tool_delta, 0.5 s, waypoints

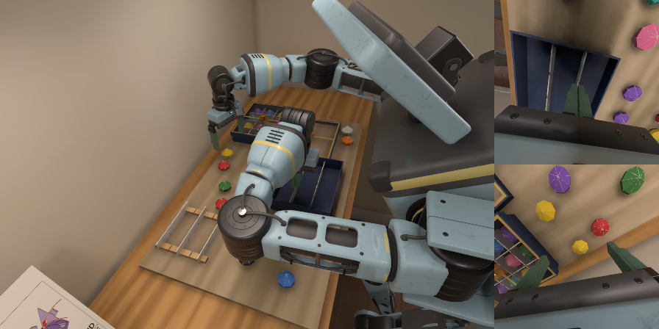R -112 598 845, 0 100 0, -67 0 -74, 110. L 88 625 635, 0 100 0, -93 0 37, 1. Base. Camera 693, -6 65 76, 100 9 0

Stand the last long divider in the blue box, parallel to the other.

R500500500500499498500 L500500521500500500499 B500500500
